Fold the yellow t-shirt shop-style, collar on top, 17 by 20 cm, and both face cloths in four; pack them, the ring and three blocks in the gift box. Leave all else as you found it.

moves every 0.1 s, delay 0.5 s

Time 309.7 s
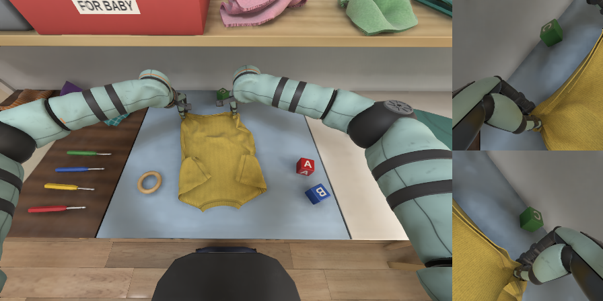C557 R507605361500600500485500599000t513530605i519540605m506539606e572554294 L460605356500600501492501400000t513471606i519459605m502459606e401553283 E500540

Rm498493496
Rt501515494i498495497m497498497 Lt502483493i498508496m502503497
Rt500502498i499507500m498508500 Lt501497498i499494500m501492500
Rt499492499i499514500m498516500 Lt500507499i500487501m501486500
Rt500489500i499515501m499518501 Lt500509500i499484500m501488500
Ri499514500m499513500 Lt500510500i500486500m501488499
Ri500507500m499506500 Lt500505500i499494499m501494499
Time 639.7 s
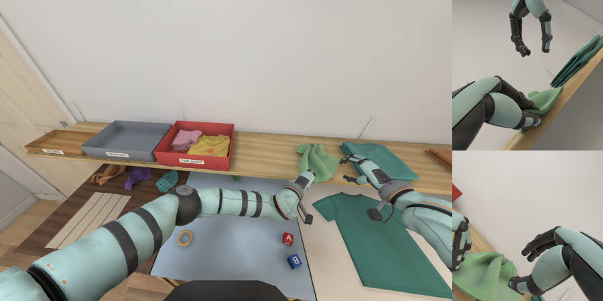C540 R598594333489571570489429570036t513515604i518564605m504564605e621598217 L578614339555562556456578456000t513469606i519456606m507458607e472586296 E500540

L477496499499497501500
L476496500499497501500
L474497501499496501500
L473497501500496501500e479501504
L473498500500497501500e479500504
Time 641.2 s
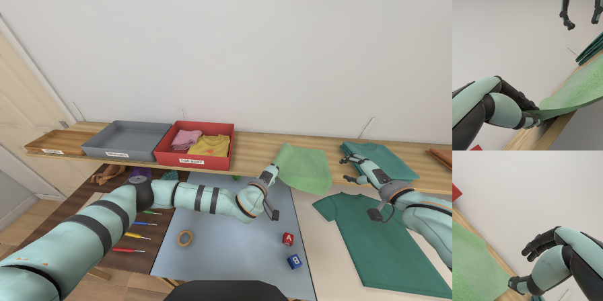C540 R598594332489571570489429570036t513515604i518564605m504564605e621598217 L542609340541568561462574444000t513469606i519456606m507458607e440587303 E500540

L479499501500496500500e486501497
L483498500500497501500
L488499500500498501500
L493499500500499500500
hold
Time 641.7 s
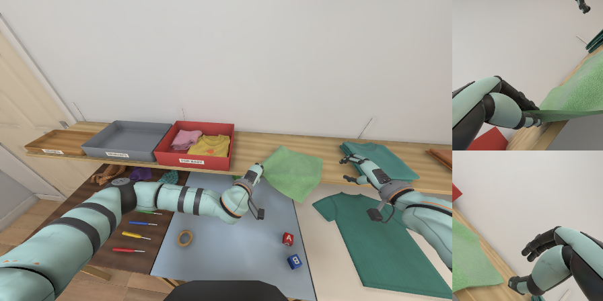C540 R598594332489571570489429570036t513515604i518564605m504564605e621598217 L529609341536569563466573440000t513469606i519456606m507458607e430588302 E500540

hold
hold
hold
hold
hold
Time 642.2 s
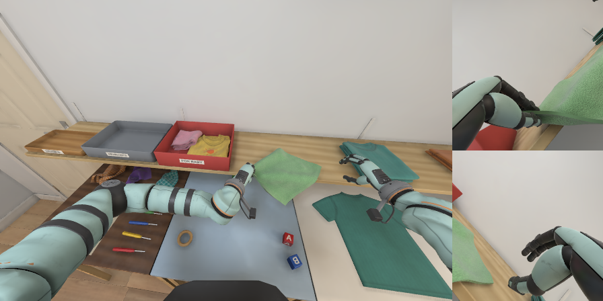C540 R598595333489571570489429570036t513515604i518564605m504564605e621598217 L523609342534569564467572439000t513469606i519456606m507458607e426588301 E500540

hold
hold
hold
hold
hold
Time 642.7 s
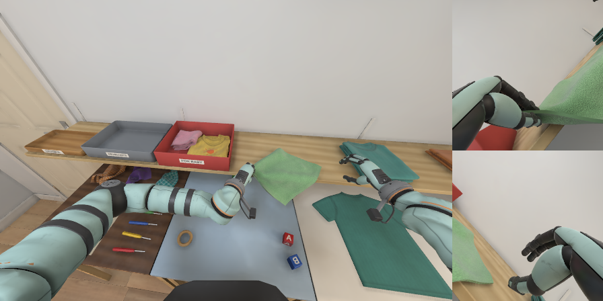C540 R598595333489571570489429570036t513515604i518564605m504564605e621598217 L523609342534569564467572439000t513469606i519456606m507458607e426588301 E500540

hold
hold
hold
hold
hold
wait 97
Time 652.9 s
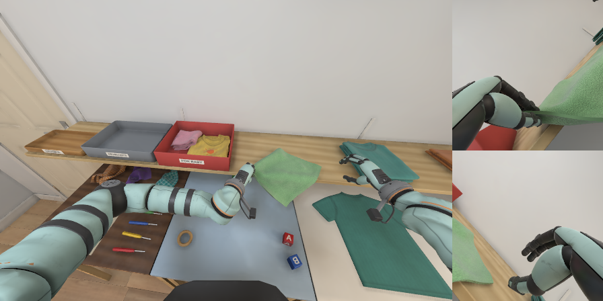C540 R598595333489571570489429570036t513515604i518564605m504564605e621598217 L523609342534569564468572439000t513469606i519456606m507458607e426588301 E500540

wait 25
R496498501499500500500t500495500i500505500m500505500
R493498505497500499500t500490500i500510500m500511500
R490499509495501499500t500485500i500515500m500515500
R488501511493501499500t500487500i500513500m500513500
R487502513492501499500
R486503514492501499500
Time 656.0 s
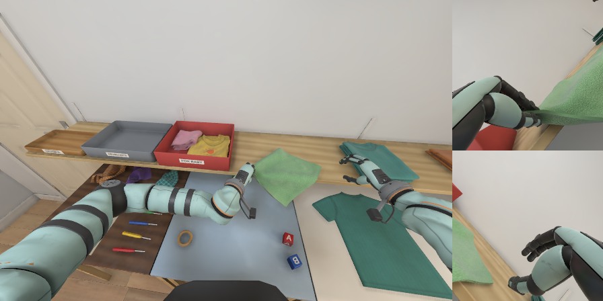C540 R598595333489571570489430570036t513515604i518564605m504564605e621599217 L523609342534569564467572439000t513469606i519456606m507458607e426588301 E500540

R486503513491501499500
R487504513491501498500
R488505513491501498500
R489505513492501499500
R490506512492501499500
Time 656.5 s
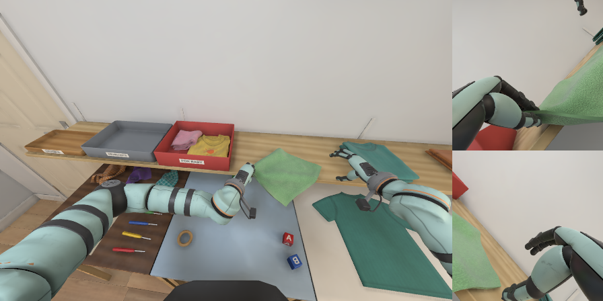C540 R593596339491579561489438578068t513499604i518580606m504580605e622600230 L523609342534569564468572439000t513469606i519456606m507458607e426588301 E500540

R490507512492501499500
R491509512492500499500
R491511511492500499500
R492511510492501499500
R493510509493501500500
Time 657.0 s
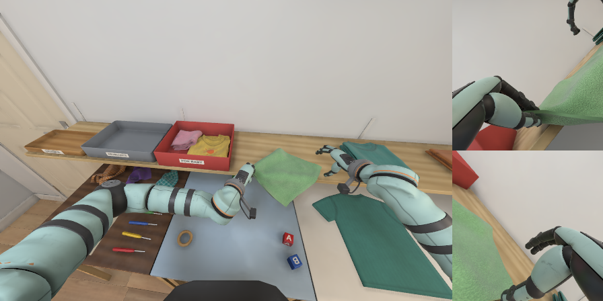C540 R587600346494588547489452587070t512498604i518580606m504581605e622598244 L523609342534569564468572439000t513469606i519456606m507458607e426588301 E500540

R495508507495500500500
R496506504497500499500
R498502501
hold
R499498499500500500500
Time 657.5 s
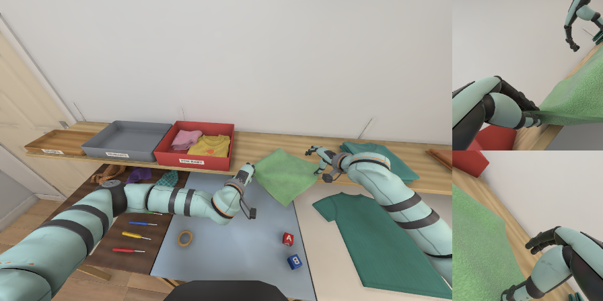C540 R583607352496594534490465593070t512498604i518580606m504581605e620597253 L523609342534569564468572439000t513469606i519456606m507458607e426588301 E500540

hold
hold
hold
L499498499
hold
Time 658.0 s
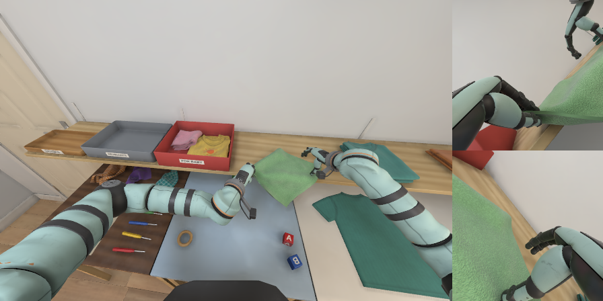C540 R582610354497596529490471595070t512498604i518580606m504581605e619597257 L523609342534569564467572439000t513469606i519456606m507458607e426588301 E500540

hold
R499499498
hold
R498499499
hold
R499499499
hold
R499499499
hold
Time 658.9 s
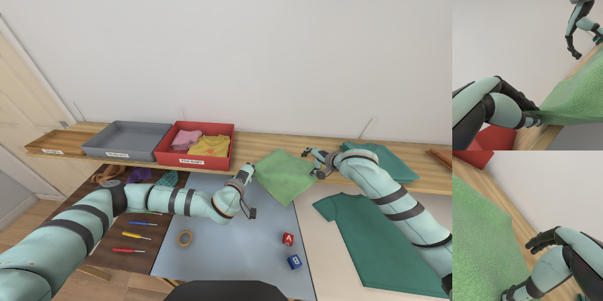C540 R582610354497596529490471595070t512498604i518580606m504581605e618597257 L524609342534569564467572439000t513469606i519456606m507458607e426588301 E500540

R499499499
hold
R499500499
hold
hold
R499499499
Rt500499500
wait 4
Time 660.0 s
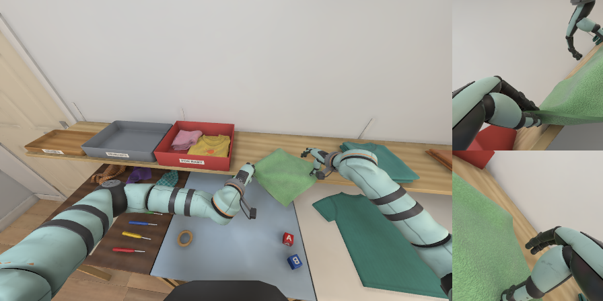C540 R582611354497596529490471595070t513498604i518580606m504581605e618597257 L524609342534569564468572439000t513469606i519456606m507458607e426588301 E500540

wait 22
R499499501
R499499503t500498501
R498500507
R498500510t500501501
R498499512
R498499513t501505501
R497500513t501505500
R496500512
R497499512t501505499
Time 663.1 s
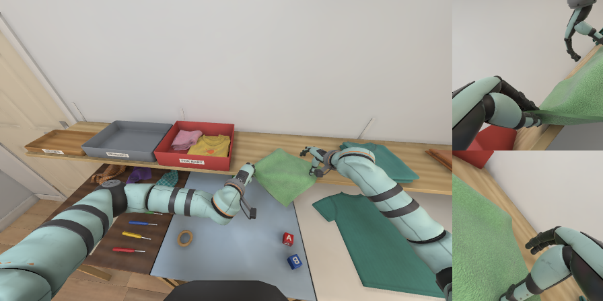C540 R581611358497596529490471595075t512493604i518580606m504581605e617597260 L524609342534569564468572439000t513469606i519456606m507458607e426588301 E500540

R497499512
R496500512
R495500512t500501500
R495499512
R495499512
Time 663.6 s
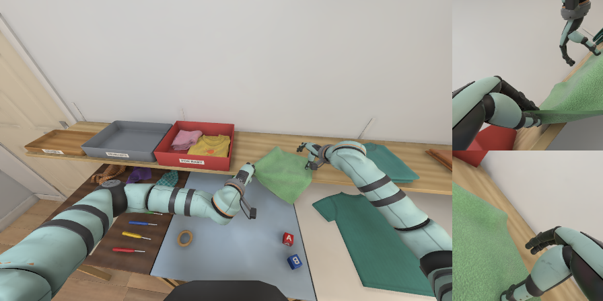C540 R580611365497596528490471595070t513498605i518580606m504581605e614597266 L524609342534569564468572439000t513469606i519456606m507458607e426588301 E500540

R494499512t499500500
R494499512
R494500512
R494499511t500499501
R494499511
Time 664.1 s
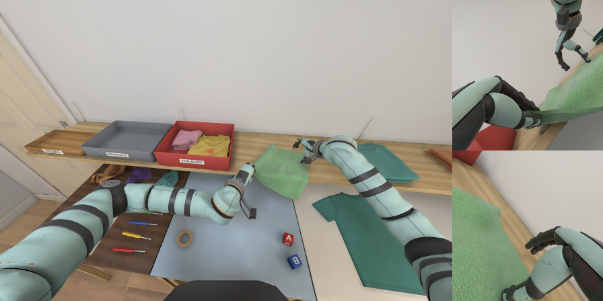C540 R578611372497596529490471595069t513499604i518580606m504581605e611596272 L524609342534569564468572439000t513469606i519456606m507458607e426588301 E500540

R493500511t501500501
R493500511
R493500510t502503501
R494500507t503503501
R495500505t503504501
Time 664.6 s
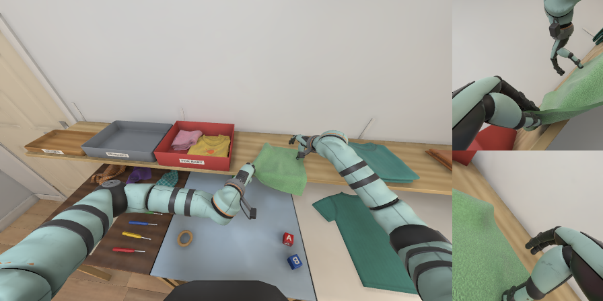C540 R576611378497596529490471595071t511497604i518580606m504581605e606596278 L524609342534569564468572439000t513469606i519456606m507458607e426588301 E500540

hold
Rt503504500
Rt503504500
R499500500t503504500
hold
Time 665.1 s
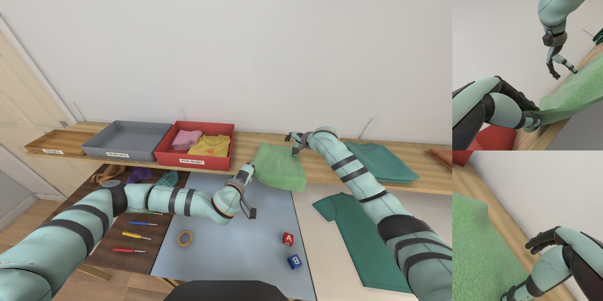C540 R573611383497596528490472595072t511496605i518580606m504581605e603595282 L524609342534569564468572439000t513469606i519456606m507458607e426588301 E500540

hold
Rt501501500
hold
hold
Rt501500500
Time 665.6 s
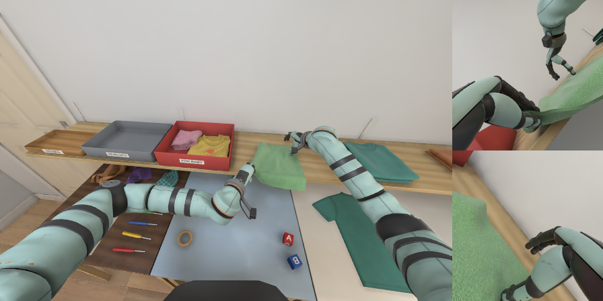C540 R573611384497596529490471595069t513499604i518580606m504581605e602595283 L524609342534569564468572439000t513469606i519456606m507458607e426588301 E500540

hold
hold
Rt500499501
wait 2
Rt500498500
hold
Rt500498499
Rt500497499
hold
Rt500497499
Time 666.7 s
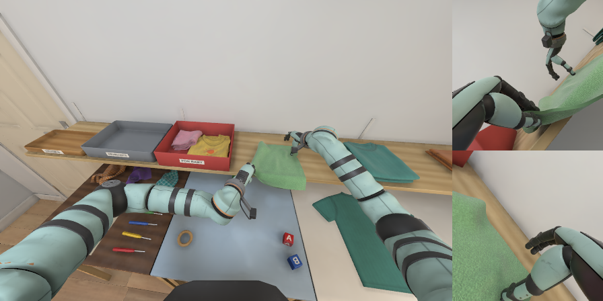C540 R573611384497596529490471595069t513499605i518580606m504581605e603595283 L524609342534569564468572439000t513469606i519456606m507458607e426588301 E500540

hold
hold
Rt500497499
hold
hold
hold
Rt499497500
hold
Rt499497500
hold
Rt500497500
hold
hold
hold
hold
hold
Rt500496499
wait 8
Rt500497500
hold
hold
Rt501497499
hold
hold
hold
hold
Rt500498499
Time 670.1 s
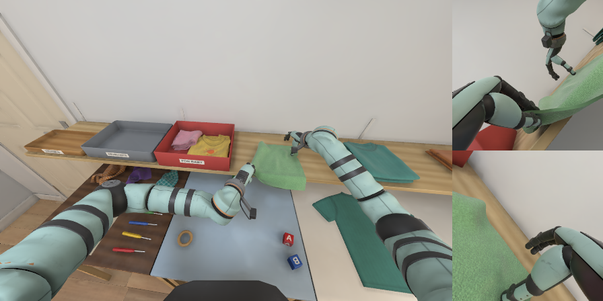C540 R573611384497596529490471595070t512498605i518580606m504581605e603595282 L524609342534569564468572439000t513469606i519456606m507458607e426588300 E500540

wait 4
Rt500498500
hold
hold
Rt500498501
hold
Rt501499500
hold
hold
hold
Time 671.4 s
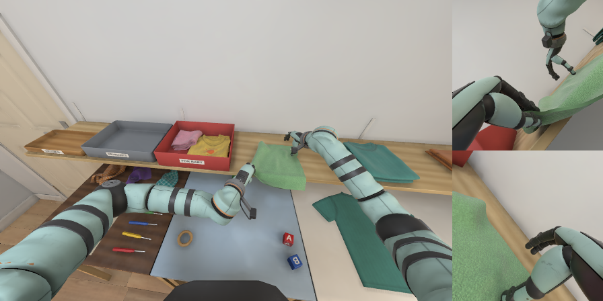C540 R573611384497596529490471595070t513498604i518580606m504581605e602595282 L524609342534569564468572439000t513469606i519456606m507458607e426588301 E500540

hold
hold
Rt500498500
hold
hold
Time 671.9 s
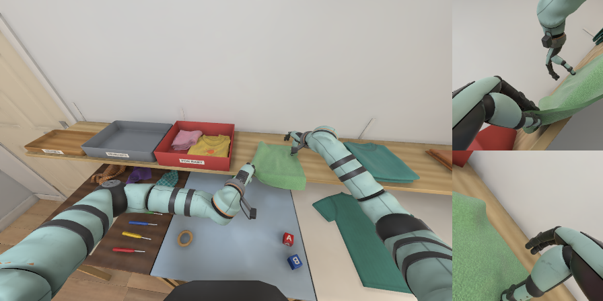C540 R573611384497596529490471595070t513498605i518580606m504581605e603595282 L524609342534569564468572439000t513469606i519456606m507458607e426588301 E500540

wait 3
R500500499
R500500502
R499500504t500498499
R499500506
R499500506t500502500
R499500504
Rt500504501
hold
Rt501505501
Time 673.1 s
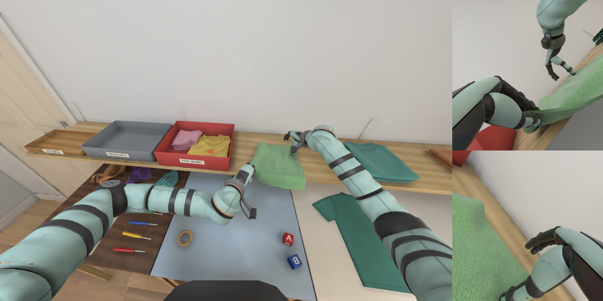C540 R572611386497596529490471595074t513494604i518580606m504581605e601594284 L524609342534569564468572439000t513469606i519456606m507458607e426588301 E500540

hold
Rt501504501
Rt501504501
hold
hold
Rt500503500
